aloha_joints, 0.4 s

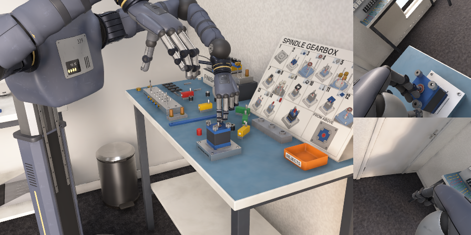R joints 99 43 -67 103 -109 97 -126, 559 -183 383, 0 0 -100, 100 0 0, 96, tips 15 -12 123, 21 106 124, 4 106 125, -13 107 122, -28 104 102. L joints 106 63 -124 109 104 -34 -22, 495 229 113, -1 1 -100, -54 84 1, 16, tips 15 -31 124, 24 -62 126, 6 -63 125, -10 -41 66, -22 -39 60. Torso joints 744. Base. Camera 939 -806 575, -47 80 -38, 87 49 -5
[1.856, 1.097, -2.171, 1.911, 1.823, -0.594, -0.382, 0.17, 0.015, -0.031, 0.124, 0.024, -0.062, 0.126, 0.006, -0.063, 0.125, -0.010, -0.041, 0.066, -0.022, -0.039, 0.060, 1.736, 0.753, -1.170, 1.790, -1.895, 1.699, -2.194, 1.00, 0.015, -0.012, 0.123, 0.021, 0.106, 0.124, 0.004, 0.106, 0.125, -0.013, 0.107, 0.122, -0.028, 0.104, 0.102, 0.744, 0.000, 0.000, 0.000]

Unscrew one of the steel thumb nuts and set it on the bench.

[1.658, 1.001, -1.923, 1.648, 2.232, -0.993, -1.242, 0.17, 0.014, -0.031, 0.124, 0.024, -0.062, 0.126, 0.006, -0.063, 0.125, -0.010, -0.040, 0.066, -0.021, -0.039, 0.060, 1.737, 0.752, -1.170, 1.788, -1.896, 1.699, -2.196, 1.00, 0.015, -0.012, 0.123, 0.021, 0.106, 0.124, 0.004, 0.106, 0.125, -0.013, 0.107, 0.122, -0.028, 0.104, 0.102, 0.744, 0.000, 0.000, 0.000]
